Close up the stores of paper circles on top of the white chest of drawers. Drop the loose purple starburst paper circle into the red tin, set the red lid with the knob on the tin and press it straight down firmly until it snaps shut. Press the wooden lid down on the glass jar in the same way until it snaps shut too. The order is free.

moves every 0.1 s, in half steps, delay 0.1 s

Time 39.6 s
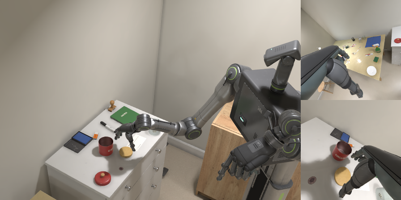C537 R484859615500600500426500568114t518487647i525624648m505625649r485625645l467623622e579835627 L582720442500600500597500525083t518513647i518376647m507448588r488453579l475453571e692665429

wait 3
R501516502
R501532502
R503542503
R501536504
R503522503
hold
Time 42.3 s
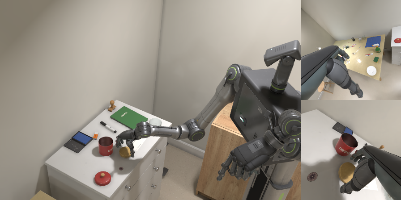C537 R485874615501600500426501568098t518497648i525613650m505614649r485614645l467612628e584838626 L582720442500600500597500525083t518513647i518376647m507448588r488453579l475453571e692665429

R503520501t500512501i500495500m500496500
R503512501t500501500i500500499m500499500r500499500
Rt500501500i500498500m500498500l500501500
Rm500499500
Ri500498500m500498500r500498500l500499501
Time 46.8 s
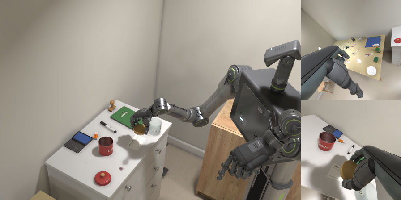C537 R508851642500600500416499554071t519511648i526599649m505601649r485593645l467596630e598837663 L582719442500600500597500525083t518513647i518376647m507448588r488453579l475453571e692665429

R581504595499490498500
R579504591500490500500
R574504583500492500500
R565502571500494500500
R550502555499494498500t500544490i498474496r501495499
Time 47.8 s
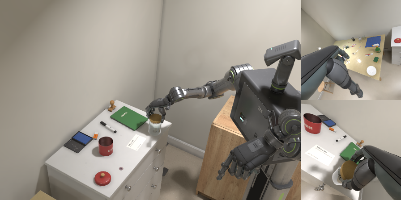C537 R529853666500600500411500546071t519511648i525599649m505601649r485593644l467596630e622819701 L582719443500600500597500525083t518513647i518376647m507448588r488453579l475453571e691665429

R502498499
L504498500
hold
R501498497
hold
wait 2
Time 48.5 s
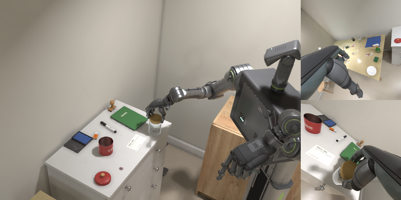C537 R529852666501600500411500546071t519511648i525599649m505601649r485593644l467596630e622819701 L582719443500600500597500525083t518513647i518376647m507448588r488453579l475453571e692665429

hold
hold
hold
hold
hold
hold
Rt499544490m501483497
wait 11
R503504501
R503510503
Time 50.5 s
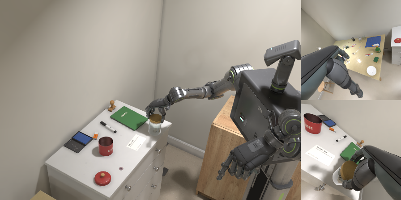C537 R529853666501600500411500546071t517511648i525599649m505601649r485593644l467596630e622819701 L582719443500600500597500525083t518513647i518376647m507448588r488453579l475453571e692665429

R503514503t502544490
R503512503
R503510503
R503508501
R503510501
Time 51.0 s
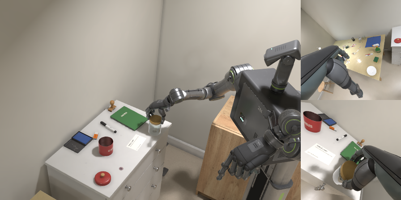C537 R529856666501600500411500546071t518511648i525599649m505601649r485593644l467596630e623821700 L582719443500600500597500525083t518513647i518376647m507448588r488453579l475453571e692665429

R502510499
R503512501
R502510499
R503506501
hold
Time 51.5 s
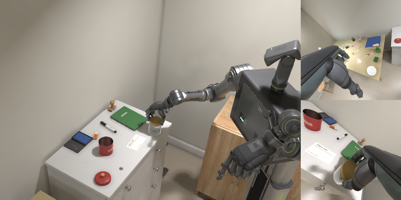C537 R529858666501600500411500547071t518511648i525599649m505601649r485593644l467596630e625822698 L582719443500600500597500525083t518513647i518376647m507448588r488453579l475453571e692665429

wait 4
R503504501
R502506499
R502510499
R503514501
R503516501
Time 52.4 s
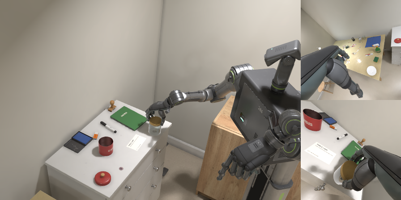C537 R529858666500600500411500546071t518511648i525599649m505601649r485593644l467596630e625823697 L582719442500600500597500525083t518513647i518376647m507448588r488453579l475453571e691665429

R503518501
hold
Rt503544491i500475497m500484498r500495500
R503512501
R503508501
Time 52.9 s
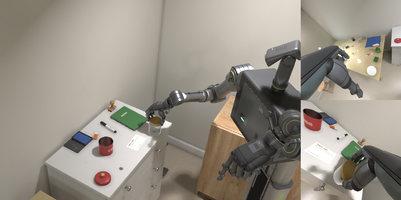C537 R529859666500600501411500546071t518511648i525599649m504601649r485593645l467596630e625823697 L582720442500600500597500525083t518513647i518376647m507448588r488453579l475453571e691665429

R503502501498500501500
R503498501t502534494i499481498m501488498
Rt500512500i500494500m500496500r500499500
Rt499500500i500501500m500501500r500501500
Rt499500500l500501500
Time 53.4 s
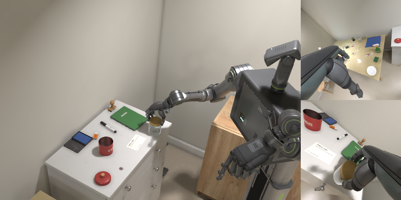C537 R529858666500600500411500546074t518509648i526600649m504602649r484593645l467596630e625822698 L582719443500600500597500525083t518513647i518376647m507448588r488453579l475453571e691665429

Rt500500499i500501500m500501500r500501500l500502500
Rm500501500r500501500
Rt500498500i500502500m500503500r500504500l500504500
Rt500494500i500506500m500507500r500510500l500509500
Rt500491500i499510500m500508500r501514500l500511498
Rt500495500i499506500m500505500r501510500
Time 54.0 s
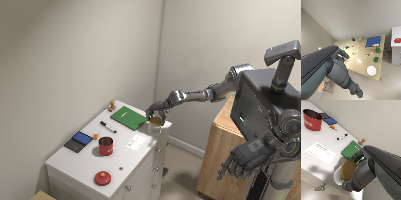C537 R529858666500600500411500546084t518505648i526605649m504608649r484601645l467604630e625822698 L582719442500600500597500525083t518513647i518376647m507448588r488453579l475453571e692665429

Rt500499501i499501500m501500500l500504499
Rt500502501i500498500
R503496501t500502500i500498500m500497500
R503486501l501500500
R503474501
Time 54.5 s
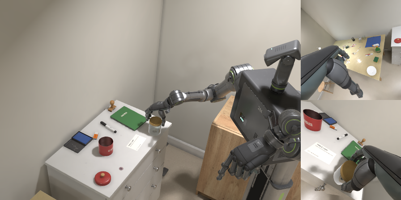C537 R529858666500600500411500546088t518503648i525608649m505609649r485608645l467610629e625822698 L582719442500600500597500525083t518513647i518376647m507448588r488453579l475453571e692665429

R500466500
R502468499
R502478499
hold
hold
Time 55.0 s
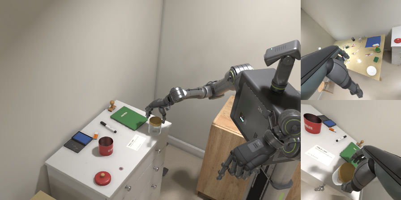C537 R529852666500600500411500546087t518503648i525608649m504608649r485608645l467610629e622819702 L582719443500600500597500525083t518513647i518376647m507448588r488453579l475453571e692665429

Rt500503500i500498500m500498500r500499500l500499501
R503500501t500506500i500495500m500495500r500495500l500495501
Rt500509500i500492500m500492500r500492500l500492501
Rt500511500i500490500m500490500r500489500l500491501
Rt500512500i500489500m500489500r500489500l500490500
Rt500511500i500489500m500489500r500489500l500490500
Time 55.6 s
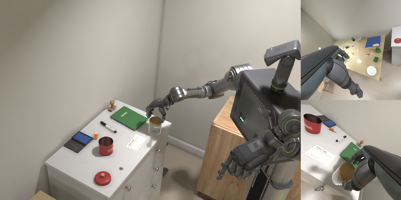C537 R529852666500600500411500546067t518514648i525598649m505599649r485598645l467600630e622818702 L582719443500600500597500525083t518513647i518376647m507448588r488453579l475453571e692665429

Rt500503500i500498500m500499500r500495500l500495500
Rt501516498i500492499m500496499r500496500l500496500
Rt500499500i500498500m500497500
Rt500501500i500497500
Rt500509498i500494499m500496499
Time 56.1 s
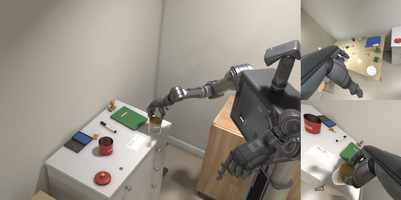C537 R529853666500600500411500546045t518526647i525588649m505590649r485590645l467591630e622818702 L582719443500600500597500525083t518513647i518376647m507448588r488453579l475453571e692665429

R502504499t500499501i501500500m500499500
R502512499i500501500
R503516501
R503518501t500497500
R503526501t500496500
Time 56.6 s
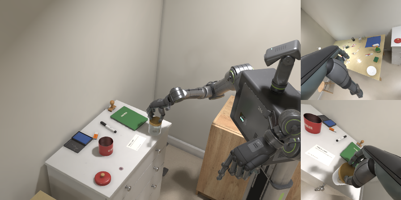C537 R529853666500600500411500546043t518526648i525587649m504588649r485589645l467591630e623819701 L582719442500600500597500525083t518513647i518376647m507448588r488453579l475453571e691665429

R503532501
R503538501t500495501i500502501
R503544503i501502501m501501501
R501546504t501494502
Rt501493502
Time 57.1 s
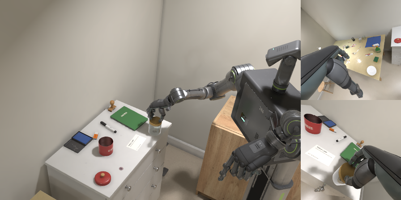C537 R529853666499600500411499546043t517526647i524587649m504588649r485589645l467591630e623820700 L583719442500600500597500525083t518513647i518376647m507448588r488453579l475453571e691665429

Ri501502501
Rt502492502
Rt502491502
Rt502491502i502503501
Rt503490502
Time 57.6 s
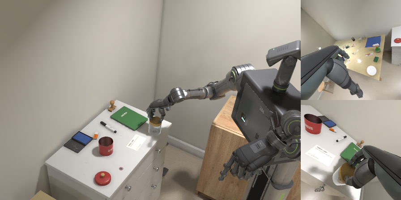C537 R529853666499600500411499546043t517526647i525587649m505588649r485589645l467591630e623820701 L584719442500600500597500525083t518513647i518376647m507448588r488453579l475453571e691665429

Ri502504502m501501502
Rt503489503
R503546503m501502502
Rt503489502i502506501
Rt504487502m500502501
hold
Rt504486502i501506501
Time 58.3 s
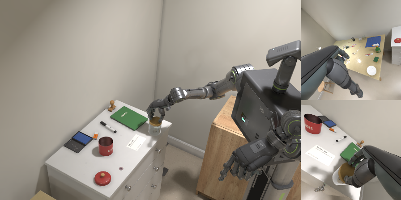C537 R529853666499600500411499546044t517526648i526588650m505588649r485589645l467591630e622819701 L583719442500600500597500525083t518513647i518376647m507448588r488453579l475453571e691665430

hold
Rt505485501m500503501
R503548503t505484501
hold
Rt506484501i500505500
Rt506483501m500504501
hold
Rt507483502m500504501
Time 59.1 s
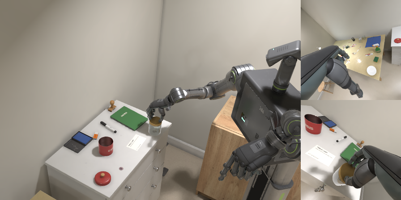C537 R529853666499600500411499545045t517525647i526588649m505587649r485589645l467591630e623819701 L583719442500600500597500525083t518513647i518376647m507448588r488453579l475453571e691664430

Rt507482502i499504501
Rt503495501i499500500m500501500
Rt502503500i499497500m500499500
Rt502509499i500494500m500497500
Rt503512499i500493500
hold
Rt503510499
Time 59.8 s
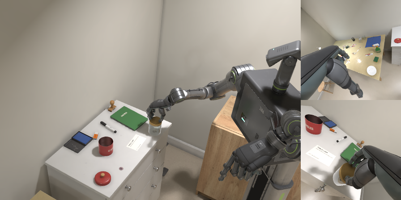C537 R529853666498600500411498546043t515527647i524590649m505585649r485589645l467591630e623820700 L583719442500600500597500525083t518513647i518376647m507448588r488453579l475453571e691664430

Rt503507500
Rt503504500i500494499m500501500
Rt503502501i501495500
Rt503501501i501496500m500502500
Rt503500501
hold
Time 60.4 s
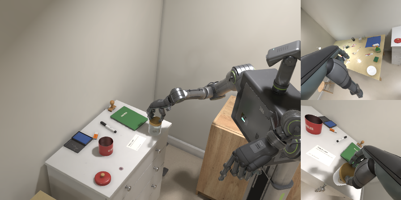C537 R529854666498600500411499546043t515527646i524590649m505586648r485589645l467591630e623820700 L583719442500600500597500525083t518513647i518376647m507448588r488453579l475453571e691664430

hold
Rt503502501i500495500
Rt503504500
Ri500494500
hold
Rt503505500
hold
Rm500500501
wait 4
Rt503504501i500495500
Rt503503501
hold
hold
Rm500501500
Rt503502501
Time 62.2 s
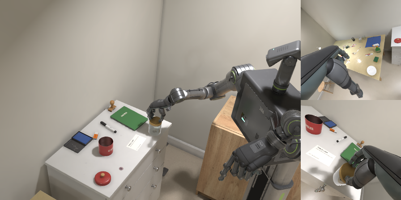C537 R529854666498600500411499546043t515527647i524589649m505586648r485589645l467591630e623820700 L583719442500600500597500525083t518513647i518376647m507448588r488453579l475453571e691664430

Ri501496500
R503542507
R503536507t503503500i501495500
R503530507t503504500
R502526506i500495500
R502520506
R502516506
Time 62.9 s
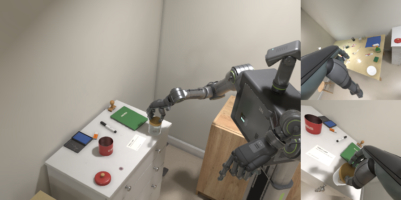C537 R529853666499600500411499546043t516526647i525589649m505586648r485589645l467591630e623820701 L583719442500600500597500525083t518513647i518376647m507448588r488453579l475453571e691665430

R504510505t502503500i500496500
R504504505t502502500i500497500
R504496505t502500500
R503488503t501499501i500498500
R503476503t500496501i500501500m500502501
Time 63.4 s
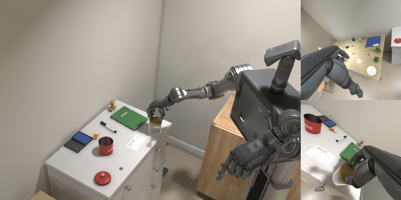C537 R529853666500600500411500546041t518527647i525586649m505587648r485589645l467591630e622819702 L582719442500600500597500525083t518513647i518376647m507448588r488453579l475453571e691665430

R503466501t500496501
R502468499
hold
R502494499
hold
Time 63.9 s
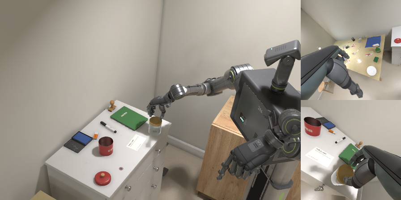C537 R529848666500600500411500546047t518523648i525588649m505588649r485589645l467591630e620815705 L582719442500600500597500525083t518513647i518376647m507448588r488453579l475453571e692665429

hold
hold
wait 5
Rt500497500i499504501m500497498r500499500
Rt500488502i497514503m501481488r500490497l501496500
Rt500475501i495526501m501470469r501469478l504474492
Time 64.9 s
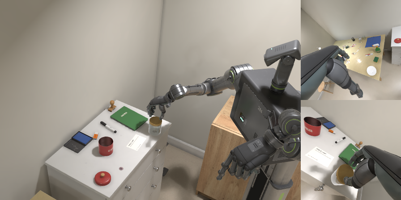C537 R529848666500600500411500546051t518520649i524594651m505582646r485587644l468590630e620815705 L582719443500600500597500525083t518513647i518376647m507448588r488453579l475453571e692665429

Rt500470499i494527498m502469452r502460453l508457470
Rt501476497i496521496m499484457r502473445l506463451
Rt500487497m500492476r501489462l502483452
Rm501499489r501499484l501497474
Ri499501500m501499494r501500497l500501490
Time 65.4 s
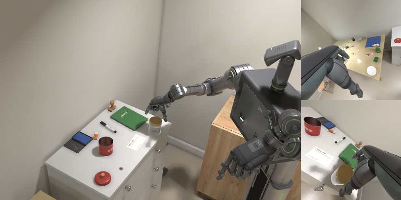C537 R529848666500600500411500546082t518488647i519624648m506552593r488547584l474546575e620815705 L582719443500600500597500525083t518513647i518376647m507448588r488453579l475453571e692665429

Rm501500495r501500497l500501497
Rr500500497l500501497
Rr500501495
hold
Rt501504501i500499500
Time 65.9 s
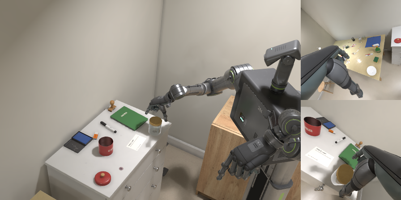C537 R529848666500600500411500546082t518487647i518622648m507552589r488548579l475547571e620815705 L582719443500600500597500525083t518513647i518376647m507448588r488453579l475453571e692665429

R497502486501498502500t501509502i500496501
R489508466501494504500t500512501i499493500
R480516439501490508500t500512500i500493499
R472522419503486512500t500504500i500493499
R465526402503482514500t500503500i500499500
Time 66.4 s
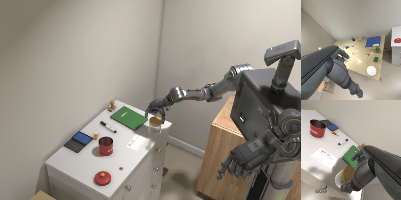C537 R525851658496600501409496541062t518501648i518610649m507552589r489548579l475547571e619826692 L582719443500600500597500525083t518513647i518376647m507448588r488453579l475453571e692665429

R464528392503480514500t500502500i500498500
R462528388504478516500t500507500i500495500m500500499
R462530388502480516500t499500500i500501500m500500499
R462530388502480516500t500499500i500501500m501500500
R462530388502480516500t500498500i500501500m500500501
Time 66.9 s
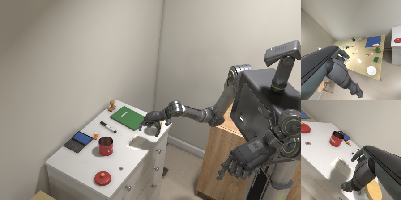C537 R516857633485599502405485527059t518503648i518610650m507552588r489548579l475547571e621844657 L582719442500600500597500525083t518513647i518376647m507448588r488453579l475453571e692665429

R460530389502478516500
R460532389502478516500
R457536392502478516500
R457542397503480518500
R453548403503480518500
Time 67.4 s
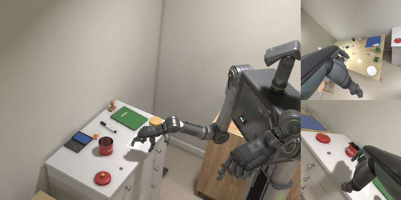C537 R506865608474596501404474510059t518503648i518608649m507552589r489548579l475547571e623848629 L582719442500600500597500525083t518513647i518376647m507448588r488453579l475453571e692665429

R449556409500480517500
R449558421500482515500
R453558435501484513500
R460550453500488511500
R470540469498490507500
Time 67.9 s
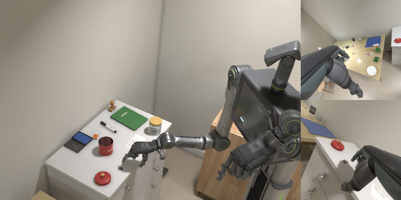C537 R494877590464593499407464497059t518503648i518608649m507552589r489548579l475547571e619847617 L582720442500600500597500525083t518513647i518376647m507448588r488453579l475453571e692665429

R483524483
R492510497499498503500
R499502503
hold
hold
hold
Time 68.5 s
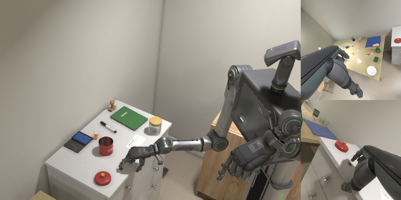C537 R492880588462592498408462495059t518503648i518608649m507552589r489548579l475547571e617847617 L582719442500600500597500525083t518513647i518376647m507448588r488453579l475453571e692665429

hold
R501500504
R500500506
hold
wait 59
R504506500500500504500t500501500
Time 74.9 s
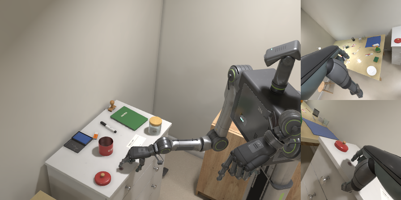C537 R492881588462592498408462495059t518503648i518608649m507552589r489548579l475547571e617847617 L582719442500600500597500525083t518513647i518376647m507448588r488453579l475453571e692665429

R508514499499500509500t500503500i500497500
R509518501500500511500t500504500m500500499
R507518502499500509500t500501500i500500499
R503514503i500501500
R503512501t499500500i500499500
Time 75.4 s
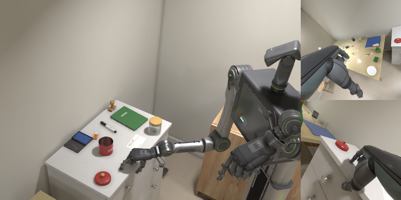C537 R492884588457590498410457495056t518506648i518607649m507552588r489548579l475547571e621847617 L582719442500600500597500525083t518513647i518376647m507448588r488453579l475453571e692665429

R501508502t500501500
Rm500500501
hold
Ri500498500
hold
Ri500497500
hold
Ri500496501
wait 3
Ri501496500
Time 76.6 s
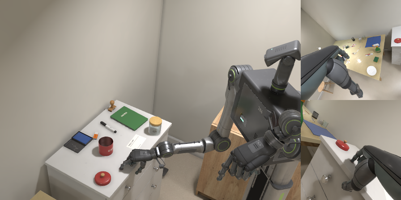C537 R492885588456590498410456495054t518507648i518606649m507552589r489548579l475547571e621847617 L582720442500600500597500525083t518513647i518376647m507448588r488453579l475453571e692665429

hold
hold
Ri500496500
hold
Ri500495500
hold
hold
hold
hold
hold
hold
hold
hold
hold
hold
Ri501497501
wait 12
Ri500497500
hold
R503502503t500502500i500498500
R507504506500500504500t500501500i500499500
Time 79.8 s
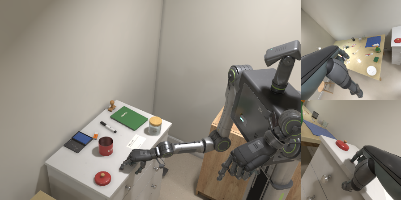C537 R492885588456590498410456495054t518507648i518605649m507552589r489548579l475547571e621847617 L582719442500600500597500525083t518513647i518376647m507448588r488453579l475453571e692665429

R512506508499502509500t500505500i500495500m500500498r500500499l500500499
R516508509499502513500t500509500i500490500m500500496r500500496l501500497
R517506510500502515500t500507500i500491500
R517506510500502515500t500509500i501488500m500500496r500500496l501501497
R517506510500502515500i501491500m500500496r500500497l501501497
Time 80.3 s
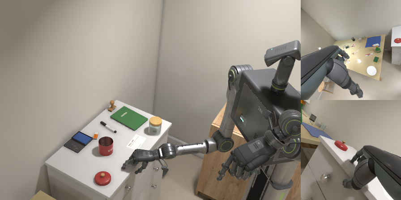C537 R495885589447585498415447496042t518516648i518600649m507552585r489548575l475547568e627847616 L582719442500600500597500525083t518513647i518376647m507448588r488453579l475453571e692665429

R517506510498502516500t500503500i501493500m500500496r500500497
R519506510498502516500i500495500m500500496r499500497l500500497
R517506510500502515500m500500497r499501497l500500498
R516504509500502515500t500505499i500491499m500501498l500501498
R517502510500502515500r500502499l500501499
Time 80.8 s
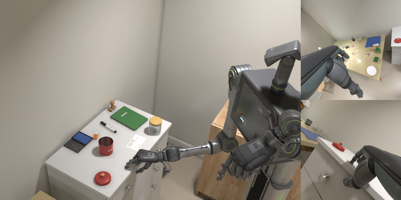C537 R498886591437578498422437497036t518520648i518595649m507552579r488549570l475548564e633847616 L582719442500600500597500525083t518513647i518376647m507448588r488453579l475453571e692665429

R516502509499502513500t500505500i500492500
R514502509500502511500t500504500i500493500r500501500
R514502507500500511500t500504500i500493500
R514502507500500511500t500504499i501493499
R514502507498500512500t500504499i501493499
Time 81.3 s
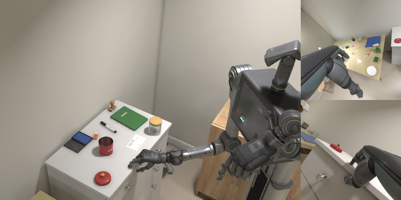C537 R501886593430571499429430498026t518527647i518589649m507553579r488550570l474549563e636847617 L582719442500600500597500525083t518513647i518376647m507448588r488453579l475453571e692665429

R516500507498502512500t500503500i501493500
R516500509499502513500i500494500
R518498508501502513500t500502500i500494499
R518498508501500513500t500503500i500493499
R518498508499500513500t500503500
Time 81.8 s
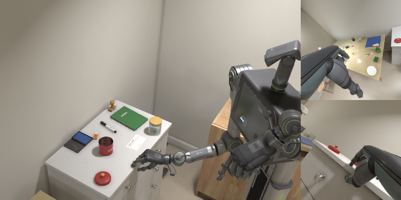C537 R504885594424565500435424499019t518531647i518583648m507553579r488550570l474549563e640847617 L582720442500600500597500525083t518513647i518376647m507448588r488453579l475453571e692665429

R516498509499500513500t500503500
R516498509498500512500t500503500i501495500
R511496506499500509500
Rt500503500i500496500l500500501
R501496502t500503499i500496499m500499501
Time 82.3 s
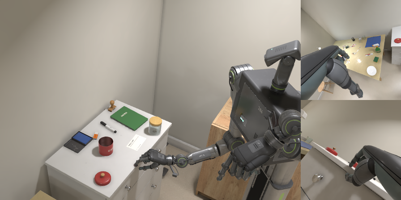C537 R506885595419559499441419499013t519535647i519578649m507553579r488550570l474549563e642847617 L582719442500600500597500525083t518513647i518376647m507448588r488453579l475453571e692665429

R499496503t500503499i500496499r500500501
R498494501t500503499i500496499
R498494501t500502500
R498494501
R497494503t500502500i500497500
